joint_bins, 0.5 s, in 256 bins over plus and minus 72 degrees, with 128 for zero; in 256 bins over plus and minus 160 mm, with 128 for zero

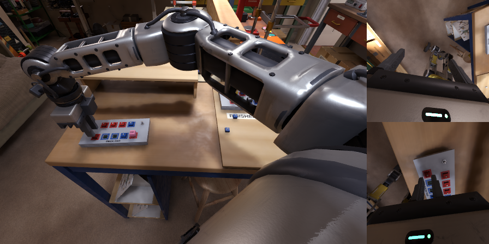R joints 91 4 -101 65 -85 80 3, 506 17 60, 0 0 -100, 85 -53 0, 18. L joints 154 76 -116 117 -59 116 -118, 291 340 315, 0 0 -100, 30 -96 0, 110. Torso joints 411. Base. Head -34 49. Camera 105 -44 432, 55 -37 -75, -56 -83 0

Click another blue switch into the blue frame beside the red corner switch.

134 167 127 175 125 128 136 67 128 128 128 128 128 128 128 255 128 128 128 128 128 128
